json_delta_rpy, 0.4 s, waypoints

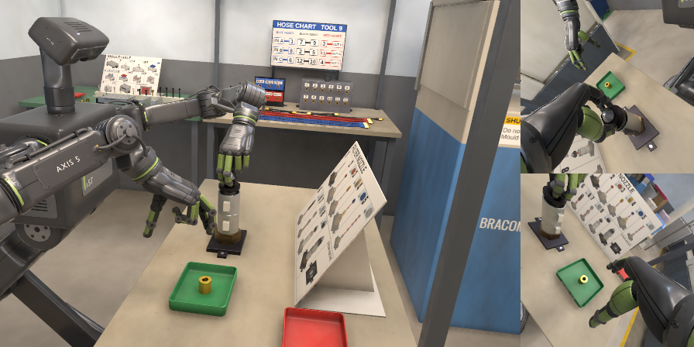R 375 -230 176, 0 0 -100, 92 38 0, 96, tips 15 -12 123, 24 105 124, 6 106 125, -10 40 66, -21 39 59. L 430 41 187, 1 1 -100, 18 98 1, 28, tips 13 -24 124, 24 -67 125, 5 -68 125, -10 -40 62, -21 -40 55. Base. Camera 581 -942 572, -7 94 -35, 99 10 6

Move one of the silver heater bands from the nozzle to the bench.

{"right": {"thumb": {"thumb_x": -0.1, "thumb_y": 0.3, "thumb_z": 0.1}, "index": {"index_x": 0.1, "index_y": 0.0, "index_z": 0.0}, "middle": {"middle_x": -0.7, "middle_y": 0.0, "middle_z": 0.0}, "ring": {"ring_x": -0.1, "ring_y": 0.1, "ring_z": -0.3}, "little": {"little_x": 0.3, "little_y": 0.0, "little_z": 0.0}}, "left": {"position": {"x": -1.1, "y": -0.7, "z": -0.7}, "rotation": {"roll": -0.3, "pitch": 0.2, "yaw": 44.7}, "grip": 0.14, "thumb": {"thumb_x": 6.9, "thumb_y": -39.2, "thumb_z": -16.0}, "index": {"index_x": -3.0, "index_y": 20.1, "index_z": -6.7}, "middle": {"middle_x": 0.4, "middle_y": 18.4, "middle_z": -7.2}, "ring": {"ring_x": 0.0, "ring_y": -0.5, "ring_z": -3.2}, "little": {"little_x": 0.1, "little_y": -0.2, "little_z": -2.9}}, "base": {"forward": 0.0, "left": -0.1, "turn_left": 0.0}}
